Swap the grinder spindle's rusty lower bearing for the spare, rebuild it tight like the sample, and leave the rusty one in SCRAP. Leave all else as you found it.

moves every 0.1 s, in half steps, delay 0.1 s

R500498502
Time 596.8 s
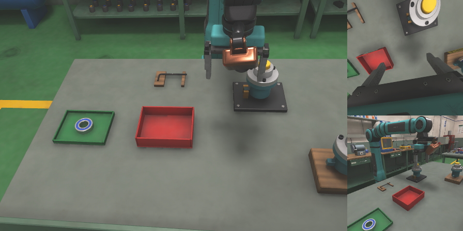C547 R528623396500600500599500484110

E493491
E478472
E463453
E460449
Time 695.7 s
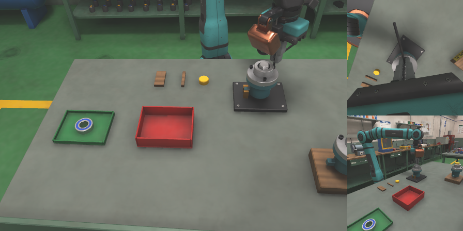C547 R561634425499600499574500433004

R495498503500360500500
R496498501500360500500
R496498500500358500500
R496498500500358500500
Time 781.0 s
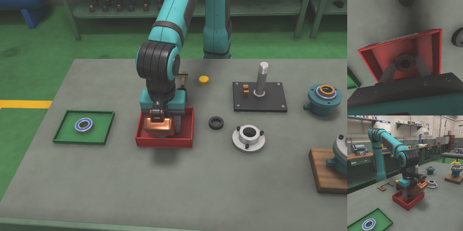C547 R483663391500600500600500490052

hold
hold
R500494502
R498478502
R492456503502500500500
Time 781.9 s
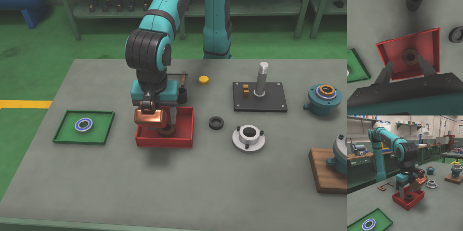C547 R478653392500600505600500490066

R373486516536500497500
R369494517538500496500
R369498517538500498500
R369502517538500498500
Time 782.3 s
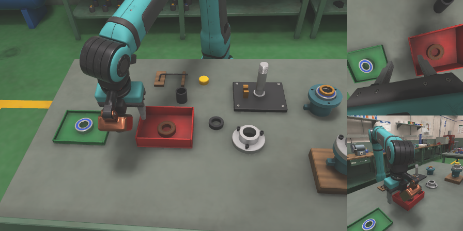C547 R457651394503597525600500490066

R369506517538500498500
R373508517538500496500
R391508515532500497500
R415508511526500499500
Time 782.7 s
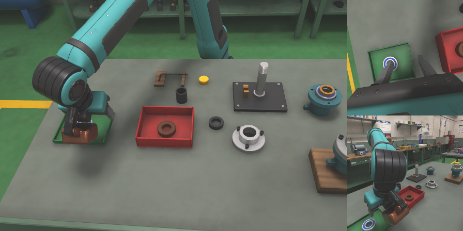C547 R435652397505589545599500490066

R444508508518498500500
R466508505
hold
R494500503502500502500
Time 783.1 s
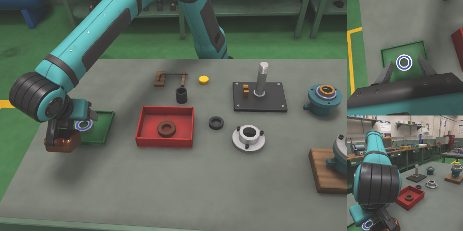C547 R425654398505584554600500491066

hold
hold
R502498502
hold
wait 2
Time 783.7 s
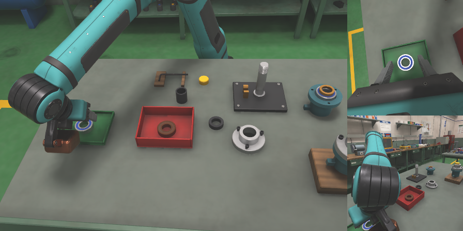C547 R424654398505584554600501490066

R502496502
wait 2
R502510502
R500524502
R500534502
R498536502
R500530504
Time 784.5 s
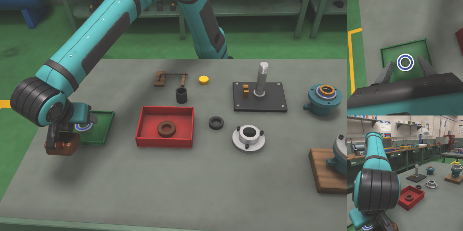C547 R424657398505584554600501490066

R500522504
hold
R502504502
hold
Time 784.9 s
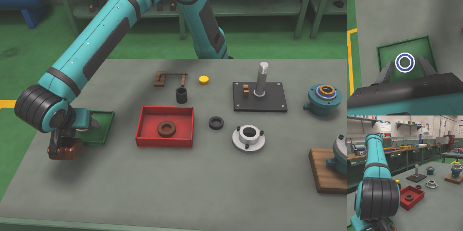C547 R424662398505584554600501490066

R502498502500500500460
R502496502500500500460
R502496502500500500460
R502496502500500500490
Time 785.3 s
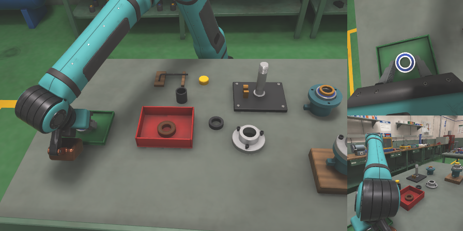C547 R424662398505584554600500490051

R502496502500500500490
R502496502500500500490
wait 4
R508478501500502500500
R518458504500506500500
R551446511500516500500
R586446517500528500500
